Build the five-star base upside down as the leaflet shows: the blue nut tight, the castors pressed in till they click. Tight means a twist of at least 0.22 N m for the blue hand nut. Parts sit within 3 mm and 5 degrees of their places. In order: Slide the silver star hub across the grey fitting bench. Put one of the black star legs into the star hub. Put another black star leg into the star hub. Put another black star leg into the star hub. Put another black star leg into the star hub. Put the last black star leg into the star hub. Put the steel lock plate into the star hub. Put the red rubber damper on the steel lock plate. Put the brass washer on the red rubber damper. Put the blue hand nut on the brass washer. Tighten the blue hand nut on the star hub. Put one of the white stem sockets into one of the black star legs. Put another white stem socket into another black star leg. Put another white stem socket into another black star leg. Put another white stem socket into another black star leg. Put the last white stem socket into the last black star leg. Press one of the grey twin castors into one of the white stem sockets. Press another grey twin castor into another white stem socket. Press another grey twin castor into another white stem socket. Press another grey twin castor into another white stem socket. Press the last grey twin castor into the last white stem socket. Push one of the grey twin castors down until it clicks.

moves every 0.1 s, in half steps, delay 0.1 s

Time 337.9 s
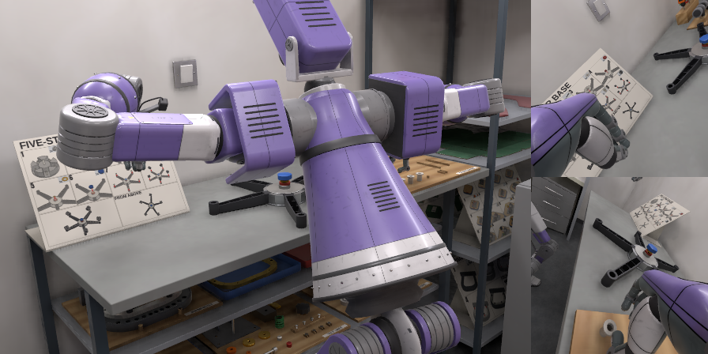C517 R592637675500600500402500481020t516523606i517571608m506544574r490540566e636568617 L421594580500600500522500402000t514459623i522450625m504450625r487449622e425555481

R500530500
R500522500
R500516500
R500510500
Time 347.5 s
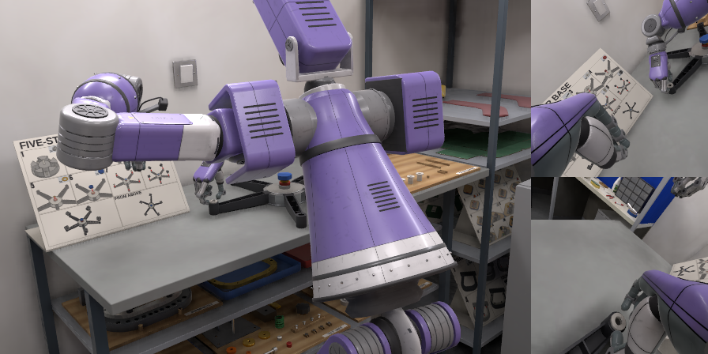C517 R455642641504600500443502418020t517522606i517572608m506543574r490541565e529580633 L421594580500600500522500402000t514459623i522450625m504450625r487449622e425555481

R506458501
R514442504498502499500
R537440511498506499500
R566446519500510500500
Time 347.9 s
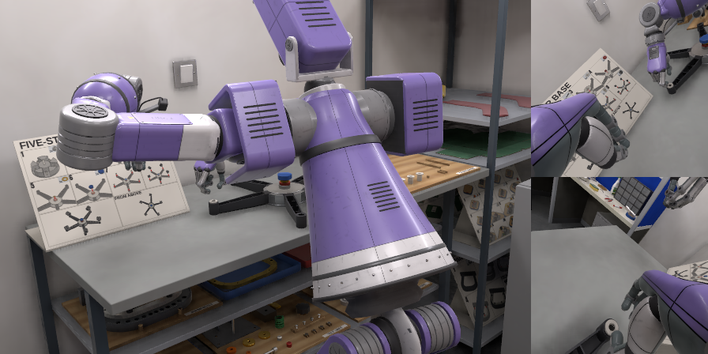C517 R457633642504600500443502418020t517522606i517571607m506543574r490541566e532575636 L421594579500600500522500402000t514459623i522450625m504450625r487449622e425555481

R594460525500514500500
R606480528499516502500
R613492531497518501500
R613498531497518501500
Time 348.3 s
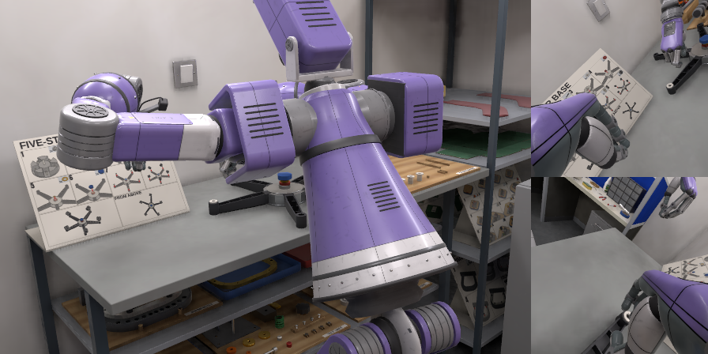C517 R476626647503600500434502425020t517522606i517571607m506543574r490541566e554569646 L421594580500600500522500402000t514459623i522450625m504450625r487449622e425555481

R615500531498518499500
R613500531500516500500
R613500531500516500500
R613500531500518500500
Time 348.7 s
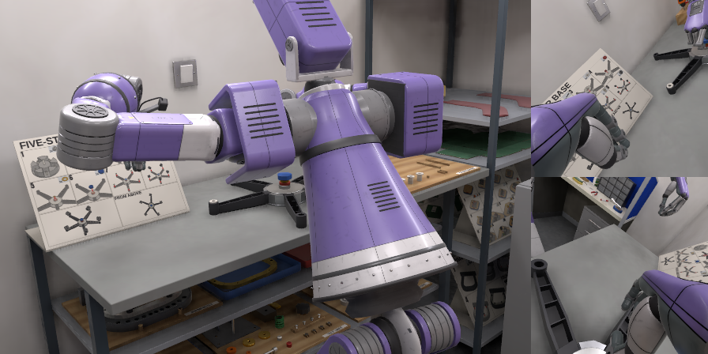C517 R503626655502600500424501435020t517522606i517571607m506543574r490541566e586568648 L421594580500600500522500402000t514459623i522450625m504450625r487449622e425555481

R613502531498518499500
R611500530498516499500e591494471
R609500529500516500500e587492465
R613500531500518500500
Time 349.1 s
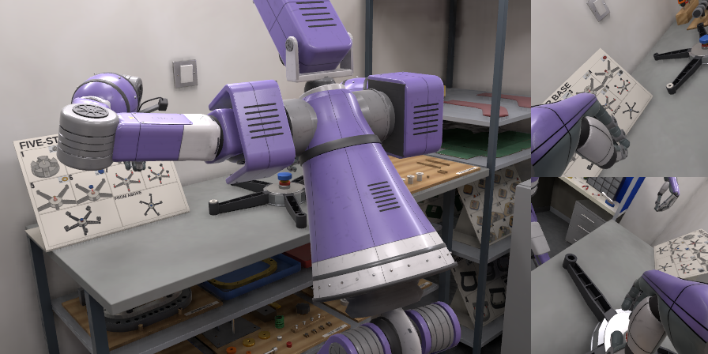C517 R523626660502600499418501443020t517522606i517571607m506543574r490541566e601568643 L421594580500600500522500402000t514459623i522450625m504450625r487449622e425555481

R611500530500516500500
R613500531500516500500
R613500531500516500500
R613500531500518500500
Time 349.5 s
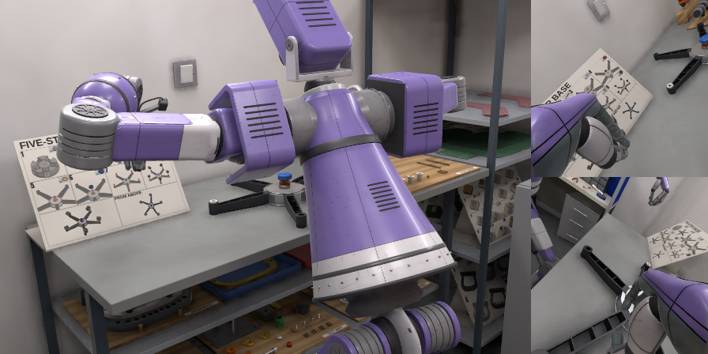C517 R549625667501600499411500455020t517522606i517571607m506543574r490541566e622568632 L421594580500600500522500402000t514459623i522450625m504450625r487449622e425555481

R613500531500518500500
R609500529501516498500
R613500531501516498500
R613500531500518500500
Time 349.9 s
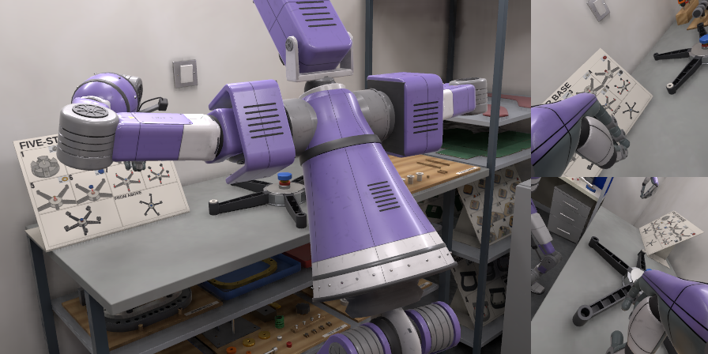C517 R570625673501600499406500465020t517522606i517571607m506543574r490541566e629568625 L421594579500600500522500402000t514459623i522450625m504450625r487449622e425555481

R609500529500518500500
R601502528501516498500
R586508523501512498500
R564520518500510500500
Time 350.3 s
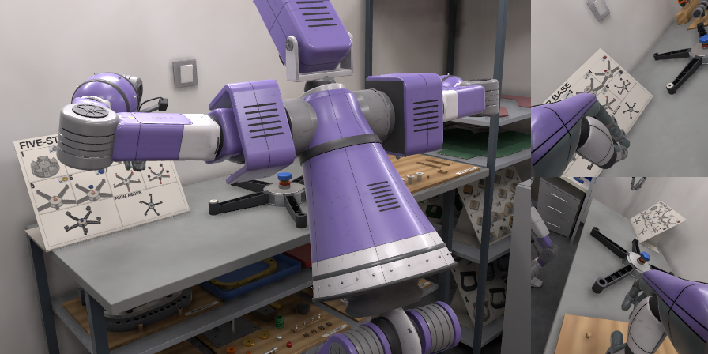C517 R592626679500600500403500477020t517522606i517571607m506543574r490541566e634568619 L421594579500600500522500402000t514459623i522450625m504450625r487449622e425555481

R545528512
R521528507501504498500
R508522501
hold
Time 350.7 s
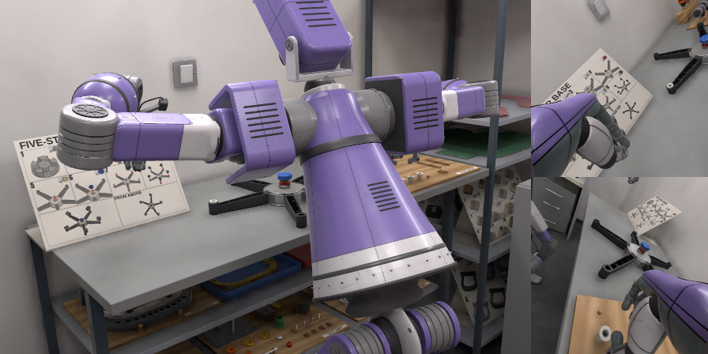C517 R600631681500600499402500481020t517522606i517571607m506543574r490541566e634569619 L421594580500600500522500402000t514459623i522450625m504450625r487449622e425555481

R500504500
hold
hold
hold
R499510502
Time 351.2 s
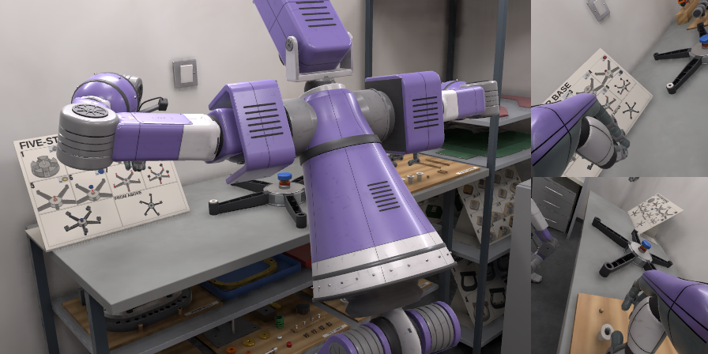C517 R600632681501600500402501481020t517522606i517571607m506543574r490541566e634570619 L421594580500600500522500402000t514459623i522450625m504450625r487449622e425555481

R500520504
R500530504
R500534504502500501500
R501534503e494502508
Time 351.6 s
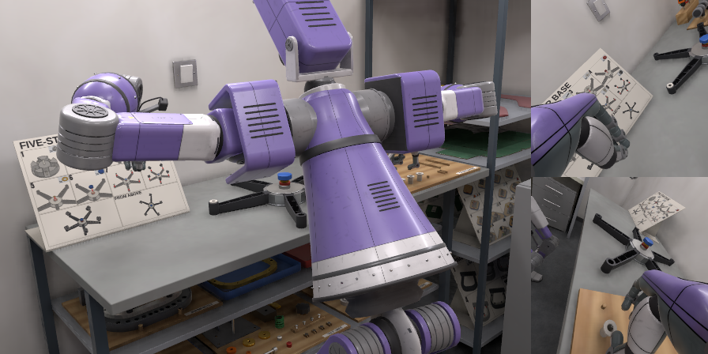C517 R600637682500600500402500481020t517522606i517571607m506543574r490541566e633571621 L421594580500600500522500402000t514459623i522450625m504450625r487449622e425555481

R502530501
R500522500
R499520497
R500510500
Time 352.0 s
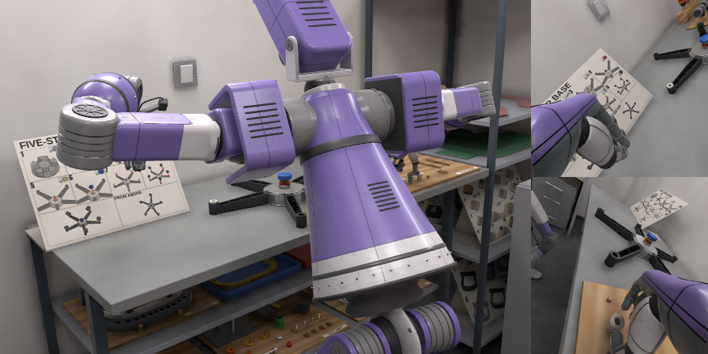C517 R601642682500600500402500481020t517522606i517571607m506543574r490541566e632571622 L421594580500600500522500402000t514459623i522450625m504450625r487449622e425555481

hold
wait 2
R500500500t500505500i500495500
hold
hold
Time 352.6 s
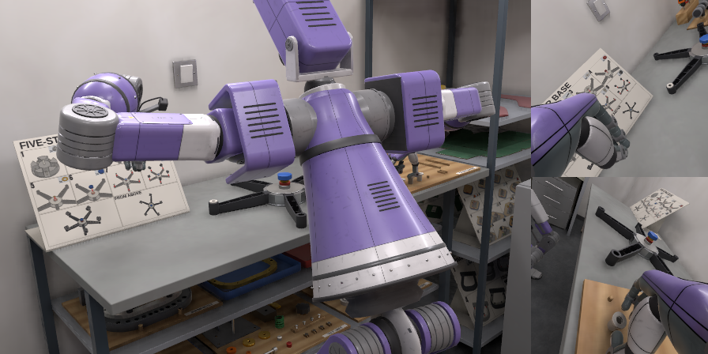C517 R600643682500600500402500481019t517523606i517570607m506543574r490541566e632572622 L421594580500600500522500402000t514459623i522450625m504450625r487449622e425555481

Ri500495500
Rt500501500
Rt501502500i501495500
Rt501503500i501495500
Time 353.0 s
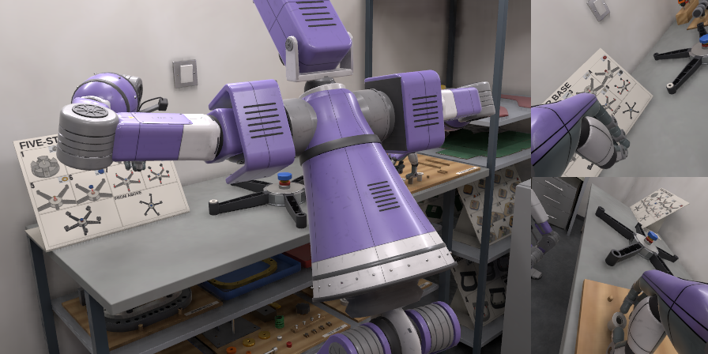C517 R600643682500600500402500481011t517527606i518564608m506543574r490541566e632572622 L421594580500600500522500402000t514459623i522450625m504450625r487449622e425555481

Rt500504500i500501500
Rt500500499i500499500
Rt500502499i500496498m500500499r500500499
Ri501494498m500500497r500500497
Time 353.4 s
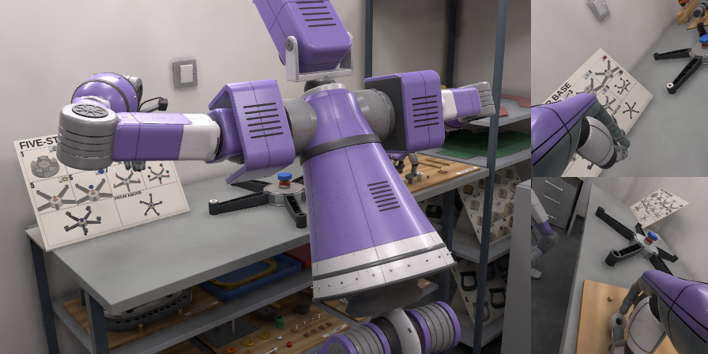C517 R600643682500600500402500481009t517530606i518564608m506543574r490541566e632571622 L421594579500600500522500402000t514459623i522450625m504450625r487449622e425555481

Rt500503499m500500497
Rt500504499i500496499m500500497r500500497
Rt500502501i500499501m500500503r500500503
Rt500503502i500497502
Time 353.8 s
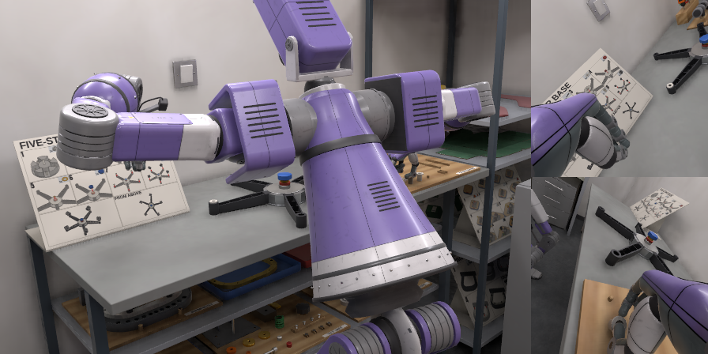C517 R600643682500600500402500481003t518532605i519558606m506543570r490541563e632572622 L421594580500600500522500402000t514459623i522450625m504450625r487449622e425555481

Rt500503501i500501501
R500500500t500496501i499507500r500500501
R496500500t499488501i498515499
R492498499t499486500i498515499
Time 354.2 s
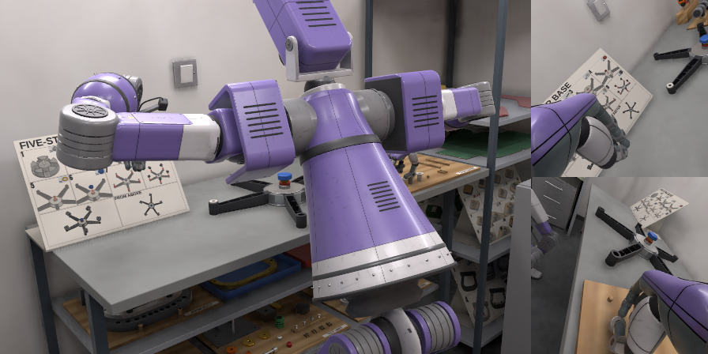C517 R600643682500600500402500481002t518534606i518559608m506543574r490541566e632571622 L421594579500600500522500402000t514459623i522450625m504450625r487449622e425555481

R492494499t499491500i499508500
R492492499t500498499i500501500
R494490499
R496488498t500501500
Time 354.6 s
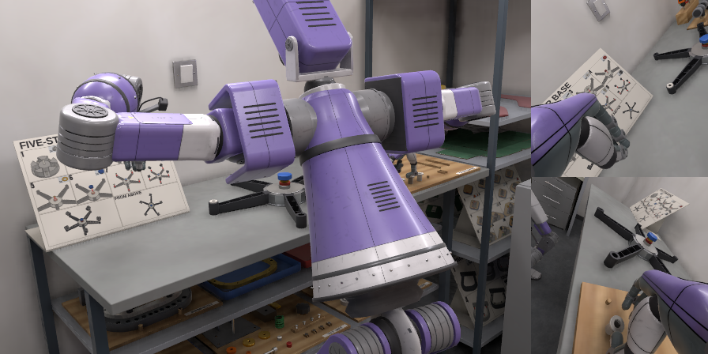C517 R599642682500600500402500481021t517522606i517572607m506543574r490540566e632571622 L421594579500600500522500402000t514459623i522450625m504450625r487449622e425555481

R498486499
R502484501
R506484502
R510486502
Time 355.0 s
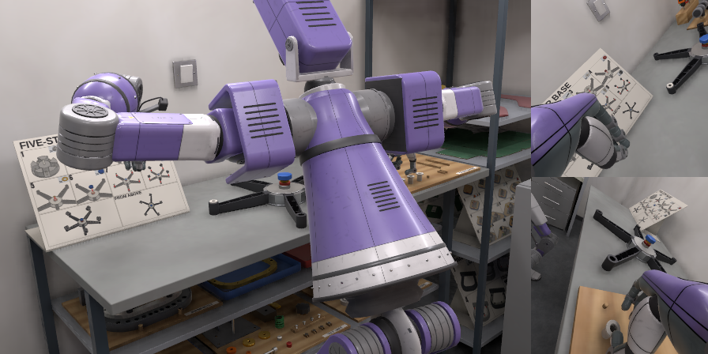C517 R599639682500600501402500481020t517522606i517571607m506543574r490540566e633571621 L421594579500600500522500402000t514459623i522450625m504450625r487449622e425555481

R510488502
R508492501
hold
hold
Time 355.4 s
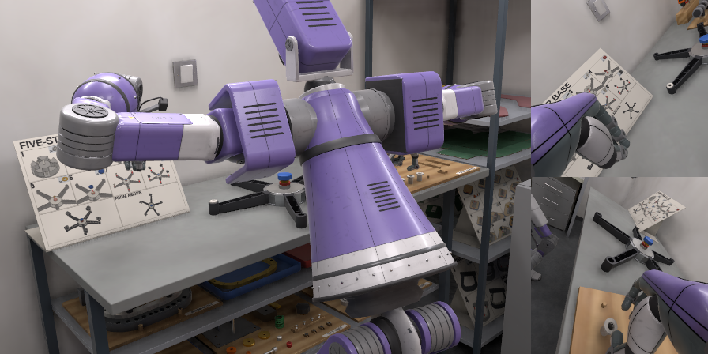C517 R600637682500600501402500481020t517522606i517571607m506543574r490540566e633570621 L421594580500600500522500402000t514459623i522450625m504450625r487449622e425555481

R500502500500506500500
R500504500500512500500
R500504500500518500500
R500506500500522500500
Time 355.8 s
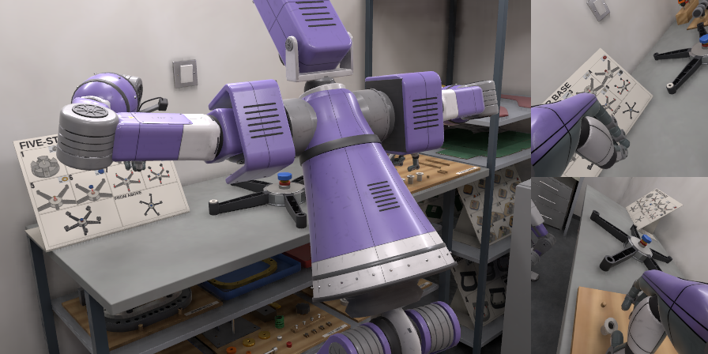C517 R601637682500600501401500486020t517522606i517571607m506543574r490540566e634570620 L421594580500600500522500402000t514459623i522450625m504450625r487449622e425555481

R500508500499526502500
R501512498499526502500
R501520498500518500500
R500528500500510500500
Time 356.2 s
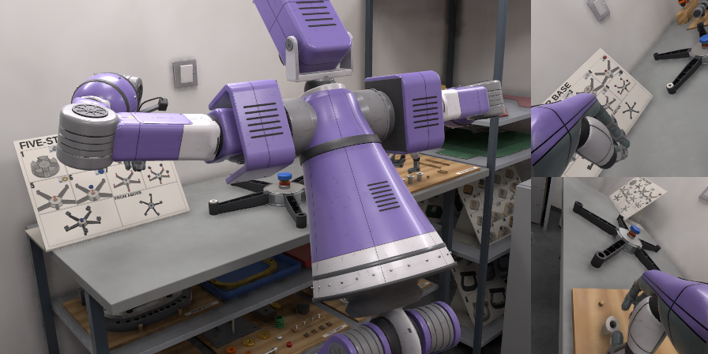C517 R600639682500600500400500503020t517522606i517571607m506543574r490540566e637570616 L421594580500600500522500402000t514459623i522450625m504450625r487449622e425555481

R499526502500504500500
R500520500
hold
hold
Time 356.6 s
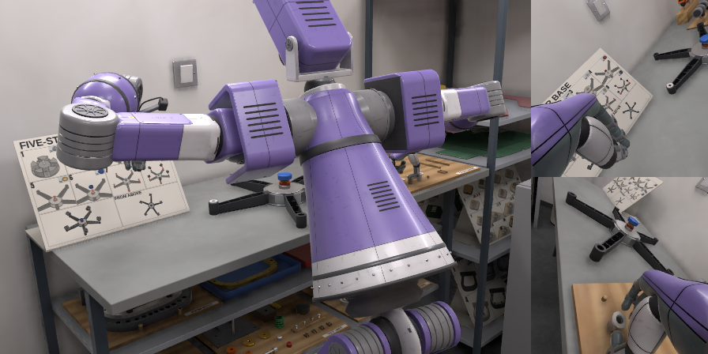C517 R601644682500600500400500508020t517522606i517571607m506543574r490540566e637570617 L421594580500600500522500402000t514459623i522450625m504450625r487449622e425555481

hold
Rt500504500i500495500
hold
Ri501495500
Rt501502500i501495500
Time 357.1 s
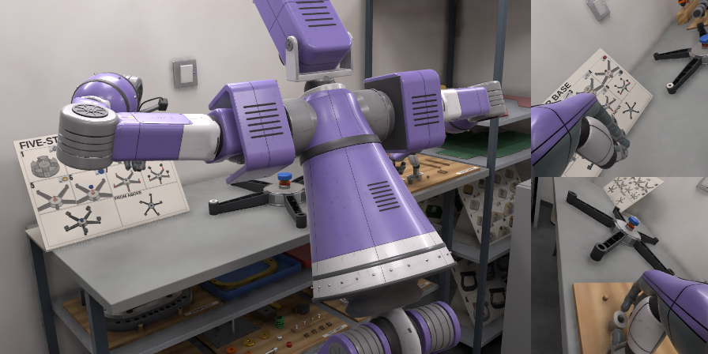C517 R601644682500600500400500507015t517525606i517568607m506543574r490540566e637571616 L421594580500600500522500402000t514459623i522450625m504450625r487449622e425555481

Rt501502500i501495500
Rt500502500i500495500
Rt500503500i500495500
Rt500500499i500499500
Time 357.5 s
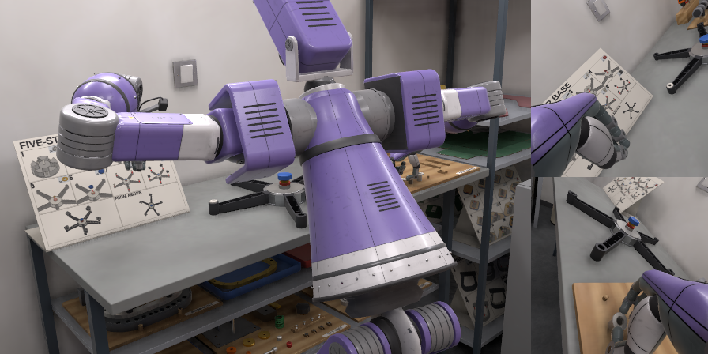C517 R601644682500600500400500507010t518528607i518563608m506543574r490540566e637571616 L421594580500600500522500402000t514459623i522450625m504450625r487449622e425555481

Rt500502498i500498498m500500498r500500498
Rt500504498i501497498m500500497r500500497
Rm500500497
Rt501504499i501495499m500500497r500500497
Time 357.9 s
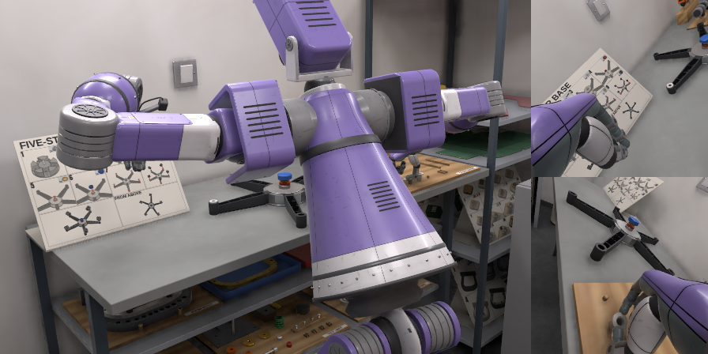C517 R601644682500600500400500507009t517529606i518562607m506543572r490541565e637571616 L421594580500600500522500402000t514459623i522450625m504450625r487449622e425555481

Rm500500497r500500497
Rm500500497r500500497
Rt500503498m500500497r500500497
hold
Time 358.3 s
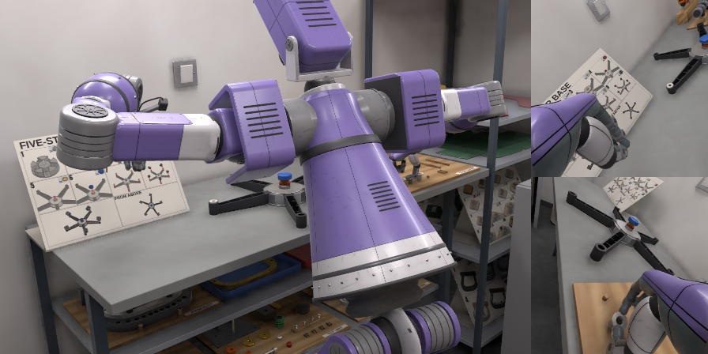C517 R601644682500600500400500507008t518530607i518562608m506543569r490541561e637570616 L421594579500600500522500402000t514459623i522450625m504450625r487449622e425555481

Rm500500497r500501497
hold
hold
R498488499m500501498r500501499
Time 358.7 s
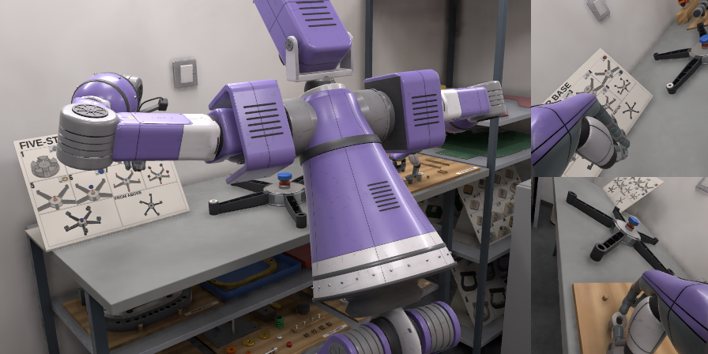C517 R601644682500600500400500507008t518530607i518562608m506543565r490541557e637570616 L421594579500600500522500402000t514459623i522450625m504450625r487449622e425555481

R496472498
R488456493500498500500
R476452481500494500500
R456458462499488497500
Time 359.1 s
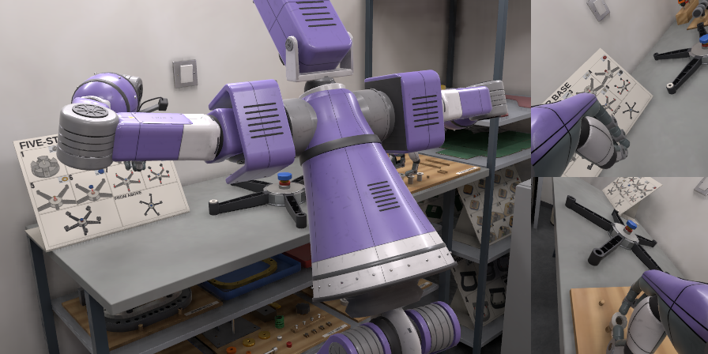C517 R600639681500600500400500507008t518530607i518562608m506544563r490542557e638569615 L421594580500600500522500402000t514459623i522450625m504450625r487449622e425555481

R437472445500482496500
R423486435500478496500
R417496430499478497500
R417500430499478497500
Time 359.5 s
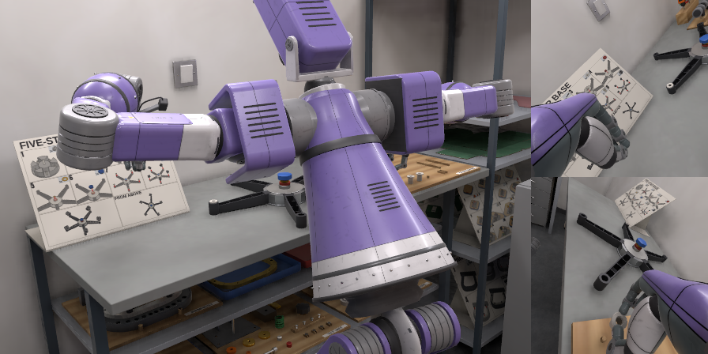C517 R588632671503600501400503495008t518530607i518562608m506544563r490542556e640568611 L421594579500600500522500402000t514459623i522450625m504450625r487449622e425555481

R419500431499478497500
R417500430499478497500
R419500431500478496500
R417500430500478496500
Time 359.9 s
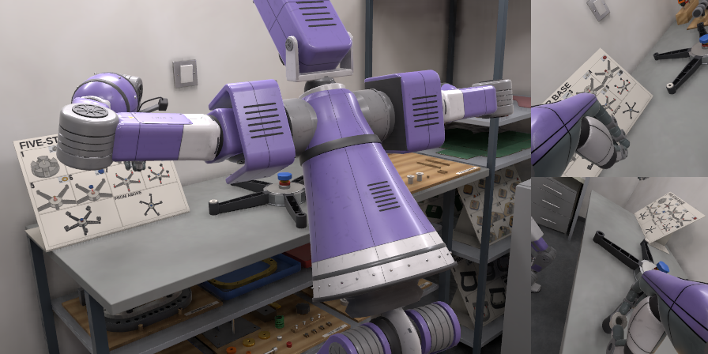C517 R571632656506600501402506480008t518530607i518562608m506544563r490542556e640568612 L421594579500600500522500402000t514459623i522450625m504450625r487449622e425555481

R419500431499478497500
R419500431499478497500e470500544
R419500431500478496500
R416498432502476496500
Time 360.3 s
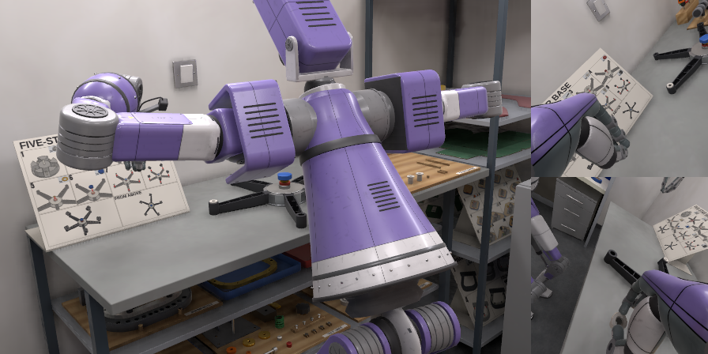C517 R554632641509600502407509464008t518530607i518562608m506544563r490542556e635569619 L421594580500600500522500402000t514459623i522450625m504450625r487449622e425555481

R418500428502476496500
R419500431501478498500
R418500428501478498500
R423500435501480498500
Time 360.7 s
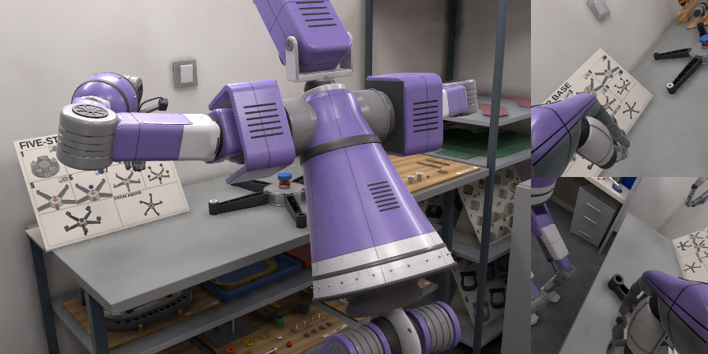C517 R536632627511599505415512449008t518530607i518562608m506544563r490542556e622570631 L421594580500600500522500402000t514459623i522450625m504450625r487449622e425555481

R428498439501480498500e413500552
R441500449501484498500
R454504459501488498500
R470514474500492500500
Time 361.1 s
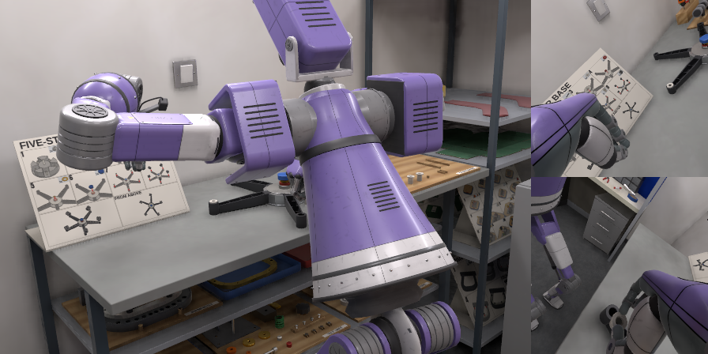C517 R522632614512599508423515438008t518530607i518562608m506544563r490542556e604571642 L421594580500600500522500402000t514459623i522450625m504450625r487449622e425555481

R484518487500496500500
R495514496
hold
hold
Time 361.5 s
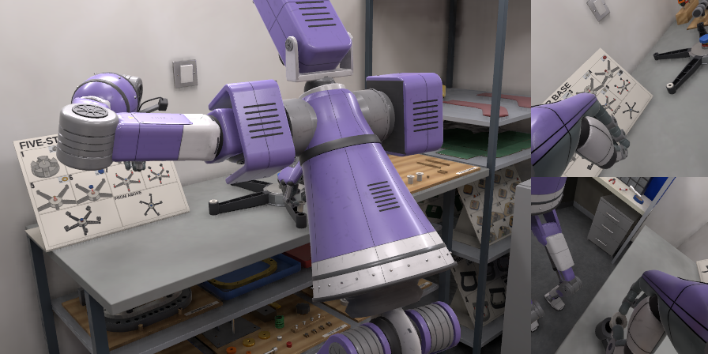C517 R517635610513599508425515435008t518530607i518562608m506544563r490542556e597573645 L421594580500600500522500402000t514459623i522450625m504450625r487449622e425555481

hold
R500500500498500499500
R499502502496500498500
R499504502495502496500
